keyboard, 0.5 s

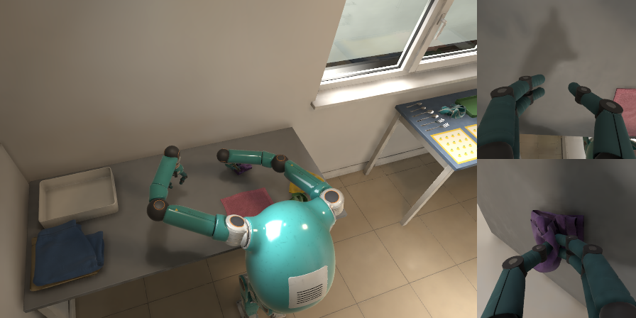R 101 1516 1254, 39 81 44, -70 57 -44, 0, tips 0 -12 145, 12 4 147, -12 4 146. L -229 1418 1029, 0 100 -1, 94 0 34, 36, tips 0 27 145, 12 -26 146, -12 -26 147. Base. Camera 1567, 5 76 65, 100 -7 0

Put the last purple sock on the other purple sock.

R> a8 s6 k3 q1 j5 z45 thumb 0 -51 19 index 0 52 14 middle 0 50 13
